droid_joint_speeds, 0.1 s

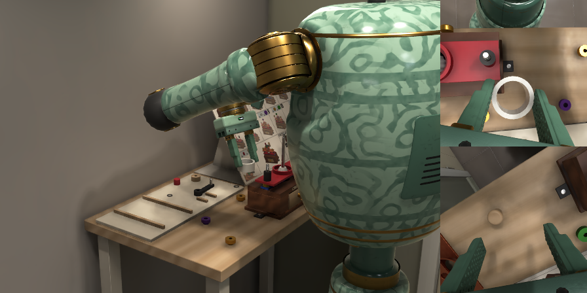R joints 64 44 -71 103 110 -116 89, 436 -223 141, -7 -1 -100, -8 100 -1, 68. L joints 66 26 -75 94 132 -125 119, 370 94 144, -42 -5 -91, -13 99 0, 44. Torso joints 396. Base. Camera -888 939 697, 81 -49 -32, -52 -85 0

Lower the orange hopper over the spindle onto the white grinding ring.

[-0.25, 0.29, 0.27, -0.31, -0.24, 0.22, -1.11, 0.38, 0.36, -0.51, 0.07, -0.28, 0.44, -0.29, 0.48, 0.69, -0.009, 0.000, 0.000, 0.00]
